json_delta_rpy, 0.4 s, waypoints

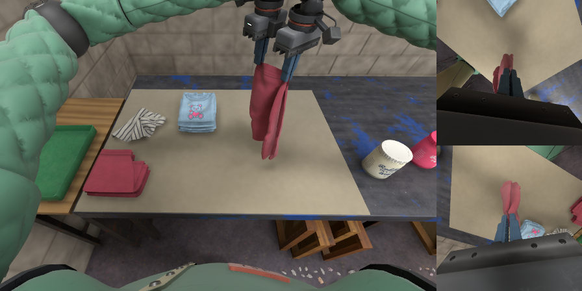R 609 -190 1228, 0 0 -100, -59 81 0, 5. L 697 -126 1228, 0 0 -100, 59 -81 0, 3. Base. Head 0 52. Camera 140 -4 1522, 61 0 -79, 0 -100 0

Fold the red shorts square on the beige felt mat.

{"right": {"position": {"x": 13.8, "y": 11.0, "z": 7.2}, "rotation": {"roll": 0.1, "pitch": -0.2, "yaw": 9.8}, "grip": 0.00}, "left": {"position": {"x": 2.0, "y": 23.2, "z": 7.7}, "rotation": {"roll": 0.1, "pitch": 0.0, "yaw": 9.7}, "grip": 0.05}, "base": {"forward": 0.1, "left": -0.1, "turn_left": 0.0}}
